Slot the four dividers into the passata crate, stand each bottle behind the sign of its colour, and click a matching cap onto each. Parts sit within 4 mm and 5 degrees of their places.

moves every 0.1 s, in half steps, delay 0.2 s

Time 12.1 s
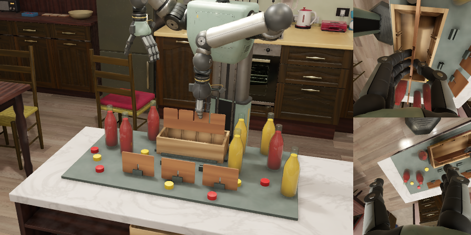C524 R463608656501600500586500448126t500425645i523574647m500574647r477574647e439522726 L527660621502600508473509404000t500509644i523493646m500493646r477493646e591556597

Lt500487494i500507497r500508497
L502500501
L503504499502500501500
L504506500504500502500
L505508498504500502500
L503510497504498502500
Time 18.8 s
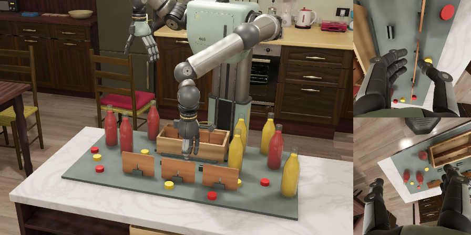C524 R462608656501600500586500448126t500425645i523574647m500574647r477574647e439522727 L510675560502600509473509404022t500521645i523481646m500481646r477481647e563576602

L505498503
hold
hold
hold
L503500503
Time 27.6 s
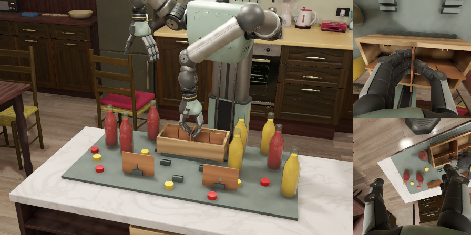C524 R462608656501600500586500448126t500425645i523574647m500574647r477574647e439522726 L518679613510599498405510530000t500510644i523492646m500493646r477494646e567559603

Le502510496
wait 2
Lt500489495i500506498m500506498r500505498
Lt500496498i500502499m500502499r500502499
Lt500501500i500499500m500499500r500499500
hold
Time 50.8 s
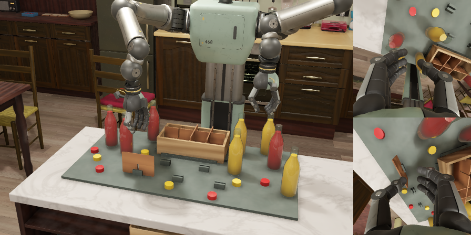C524 R463662582504600507547492588022t500479645i523518646m500518646r477518646e448560646 L582640589500600501400500499022t500521645i523481647m500481647r477481647e648543616

R488530479500476500500e530538472
R487534476500478500500e533546471
R485538475500484500500e538548471
R487532481500490500500e533546476
R492522488e526540481
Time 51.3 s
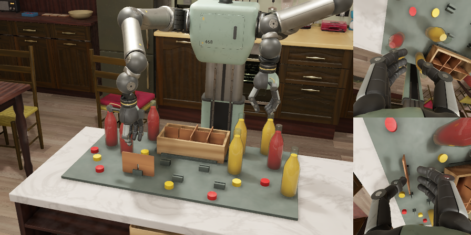C524 R459672575503600509528491595022t500479645i523519646m500519646r477519646e456569640 L582640589500600501400500499022t500521645i523481647m500481647r477481647e648543616

R496508494
hold
R499500506
hold
R500498504
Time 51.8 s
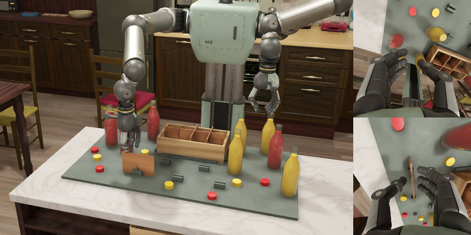C524 R458675573502600509526491596022t500479645i523519646m500519646r477519646e459574638 L582640589500600501400500499022t500521645i523481647m500481647r477481647e648543616

hold
R500496504 L499498502
R501496507
hold
L498498504
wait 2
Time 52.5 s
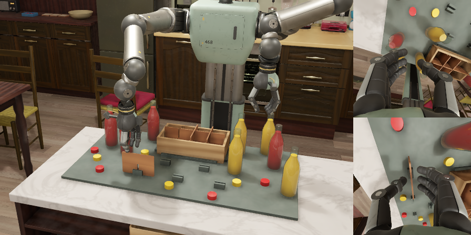C524 R458675574502600509526491596022t500479645i523519646m500519646r477519646e458574638 L582640589500600501400500499022t500521645i523481647m500481647r477481647e648543616

R500510504500498500500t500503500i500497500m500497500r500497500
R498520504498498499500t500504500i500496500m500496500r500496500
R498528504i500496500m500496500r500496500
R498528504t500504500i500496500m500496500r500496500
R500522504t500504500i500496500m500496500r500496500
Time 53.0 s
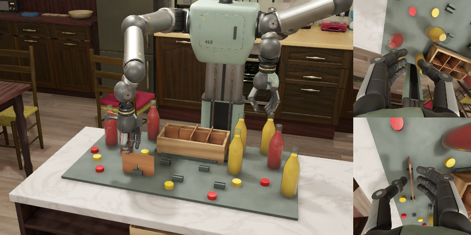C524 R458678574503600508526491596017t500482645i523517646m500517646r477517646e458576638 L582640589499600501400500499022t500521645i523481647m500481647r477481647e648543616

R502516505t500504500i500496500m500496500r500496500e510526493
Rt500504500i500496500m500496500r500496500e509522495 L501498503
Rt500504500i500496500m500496500r500496500
Rt500504500i500495500m500495500r500495500
Rt500504500i500495500m500495500r500495500
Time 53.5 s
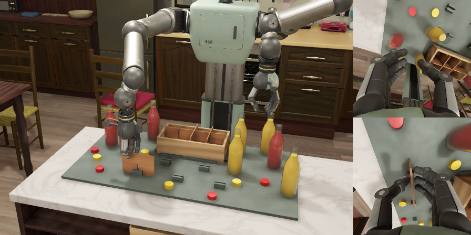C524 R458683574503600508526492596006t500487645i523511646m500511646r477511646e458580638 L582640589500600501400500499022t500521645i523481647m500481647r477481647e648543616

Rt500504500i500495500m500495500r500495500
Rt500502499i500499499m500499499r500499499
Rt500508496i500497498m500497498r500497498
Rt500513493i500495497m500495497r500495497
R500496504t500514493i500494497m500494497r500494497
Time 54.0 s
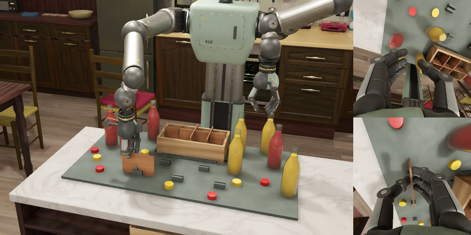C524 R458683574503600508526492596001t500489645i523508647m500508647r477507647e458580638 L582640589500600501400500499022t500521645i523481647m500481647r477481647e648543616

R500478504i500493497m500493497r500493497
R500456504
R507436514500506500500
R515432525500516500500
R520440533500526500500
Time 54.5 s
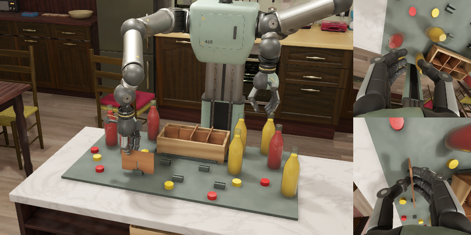C524 R458677574503600508526492596000t500490644i523507646m500507646r477507646e456574639 L582640588500600501400500499022t500521645i523481647m500481647r477481647e648543616

R525454542501532498500
R527464546503534499500e468472527
R530470545502534501500e476468524
R532472546500536500500e478466525
R533476548500536500500e475478526
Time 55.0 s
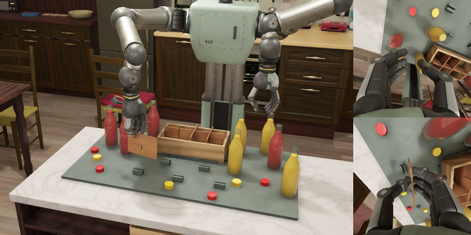C524 R465663584504600507553492584000t500490644i523507646m500507646r477507646e445565648 L582640589500600501400500499022t500521645i523481647m500481647r477481647e648543616

R532478550501536498500e476490524
R533478548501536498500e478488523
R534478546500536500500e487480518
R536478547500534500500e484484521
R537482548501534498500e482496520
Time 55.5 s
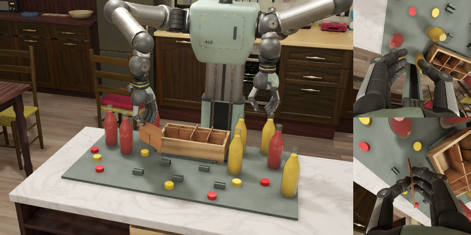C524 R473657596507600505576492564000t500490644i523507646m500507646r477507646e438559656 L582640589500600501400500499022t500521645i523481647m500481647r477481647e648543616

R536482547501536498500e486500516
R536482547500536500500e489494515
R537484548500536500500e497482512
R540486547500536500500e498484510
R538490546500536500500e494496508
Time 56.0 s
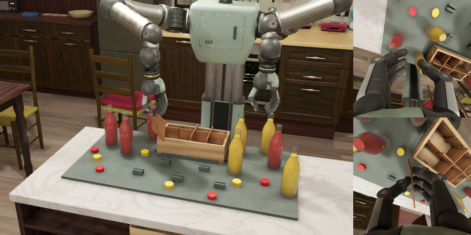C524 R483652608508600502593492535000t500490644i523507646m500507646r477507646e433556662 L582640589500600501400500499022t500521645i523481647m500481647r477481647e648543616

R538496546501534498500e496502505
R540500547501534498500
R540502547500536500500
R540506547500536500500
R542510548500534500500
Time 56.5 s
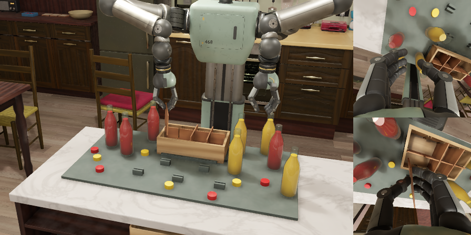C524 R495651622509600500600491499000t500490644i523507646m500507646r477507646e432556663 L582640589500600501400500499022t500521645i523481647m500481647r477481647e648543616

R545514550501532498500
R542516543501524498500
R534516536500514500500
R519508520
hold
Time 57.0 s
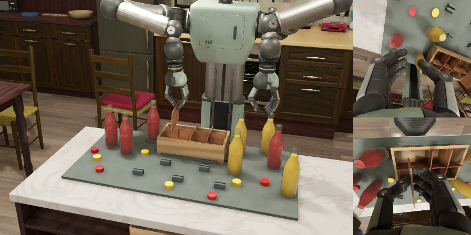C524 R506655633509600498596491475000t500490644i523507646m500507646r477507646e435559659 L582640589500600501400500499022t500521645i523481647m500481647r477481647e648543616

hold
hold
hold
hold
hold
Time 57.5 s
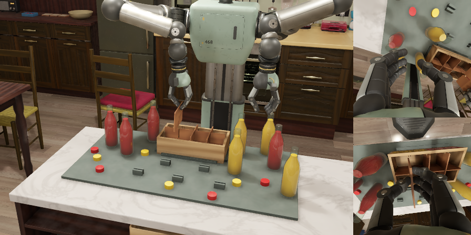C524 R507655634509600498596491474000t500490644i523507646m500507646r477507646e436559658 L582640589500600501400500499022t500521645i523481647m500481647r477481647e648543616

R499500502
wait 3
R501500503498500499500
R504504502497502497500
R505508503498502495500
R503510503497502497500
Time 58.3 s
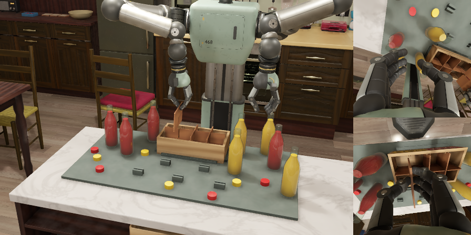C524 R507656634510599497596490474000t500490644i523507646m500507646r477507646e435560658 L582640589499600501400500499022t500521645i523481647m500481647r477481647e648543616

R501510503e498504499
R501510503496500500500e501500498
R501508503
R500508504497500501500
R500510504497500501500
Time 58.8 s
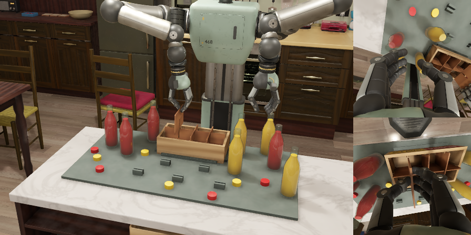C524 R508659634511599494596488473000t500490644i523507646m500507646r477507646e434561659 L582640589500600501400500499022t500521645i523481647m500481647r477481647e648543616

R500510504496500500500
R500510504
R500510504
R501508503
R502506505
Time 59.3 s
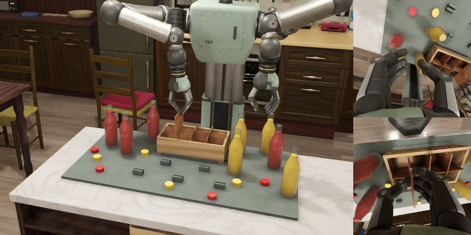C524 R508662634511599492596487474000t500490644i523507646m500507646r477507646e434564658 L582640589500600501400500499022t500521645i523481647m500481647r477481647e648543616

R503504508
R502504505502500501500
R500506500503500499500
R497508497504500500500
R497506497504500500500
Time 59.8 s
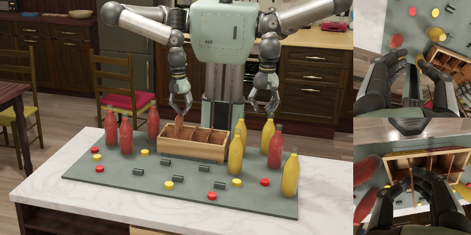C524 R508664635511599493596488473000t500490644i523507646m500507646r477507646e435565657 L582640589500600501400500499022t500521645i523481647m500481647r477481647e648543616

hold
hold
R500510500501500498500
R500524500
R497536501
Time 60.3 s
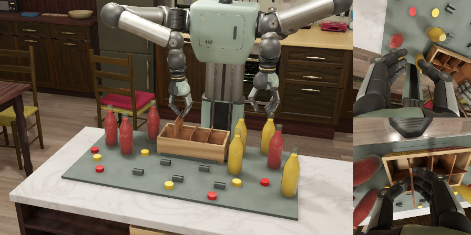C524 R508665634511599496596488473000t500490644i523507646m500507646r477507646e435566657 L582640589500600501400500499022t500521645i523481647m500481647r477481647e648543616

R499542502
R501544503
R501540503
R499530502e505514494
R499520502e504510495
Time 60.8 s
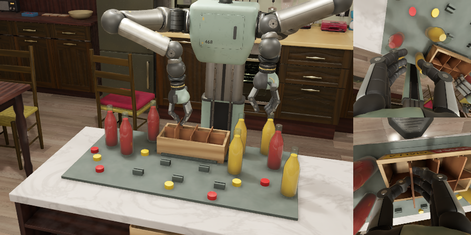C524 R508676634512599496595487473000t500490644i523507646m500507646r477507646e435574655 L582640589500600501400500499022t500521645i523481647m500481647r477481647e648543616

R499508502e503506497
R501502503
hold
hold
Li500499500
